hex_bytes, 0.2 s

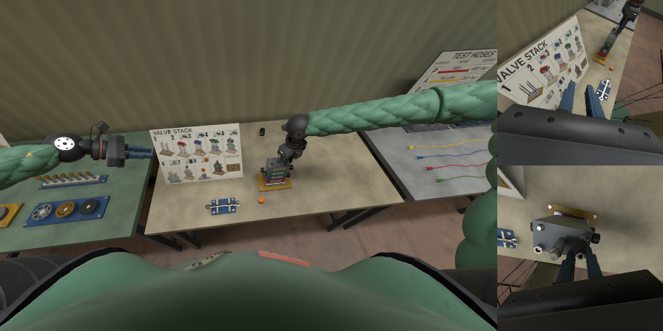R 177 606 438, 0 100 1, 85 -1 52, 20. L -376 488 393, 73 57 36, 44 0 -90, 20. Base. Head 1 55. Camera 810, 0 82 57, 100 0 0

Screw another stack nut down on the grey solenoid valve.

8008008047FE7FC80DFF6800800800800800800D0E800800800800800
